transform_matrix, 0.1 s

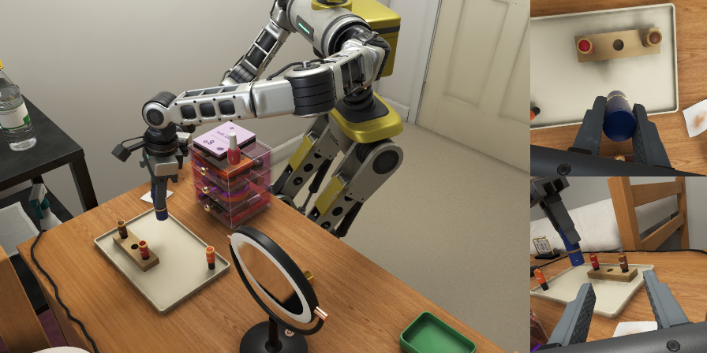R 549 111 90, 52 86 0, 86 -52 0, 51. L 560 300 130, 19 2 -98, 11 -99 0, 26. Base. Camera 576 1144 794, -23 -76 -60, -95 30 -1
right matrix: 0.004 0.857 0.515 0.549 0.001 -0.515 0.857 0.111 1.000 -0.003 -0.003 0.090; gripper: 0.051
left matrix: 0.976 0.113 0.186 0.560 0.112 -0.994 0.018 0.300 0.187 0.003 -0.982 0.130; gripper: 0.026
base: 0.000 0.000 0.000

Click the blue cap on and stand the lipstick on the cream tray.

right matrix: 0.003 0.857 0.515 0.549 0.001 -0.515 0.857 0.111 1.000 -0.002 -0.002 0.090
left matrix: 0.980 0.061 0.188 0.543 0.060 -0.998 0.008 0.345 0.188 0.004 -0.982 0.127; gripper: 0.016
